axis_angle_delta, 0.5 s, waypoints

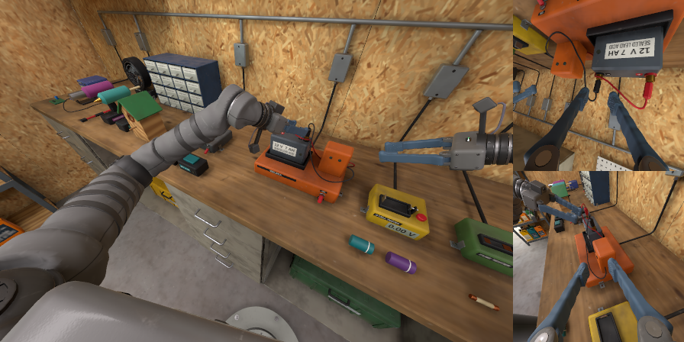R 551 -263 230, 43 75 -50, 87 -50 1, 40. L 623 -5 229, 62 -61 -50, 70 71 0, 40. Camera 100 18 530, 69 15 -70, 22 -98 0

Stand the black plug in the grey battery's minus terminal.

right position: 0.0 0.0 0.0
left position: -3.5 3.4 5.0; rotation: 0.34 0.70 -0.62 0.3
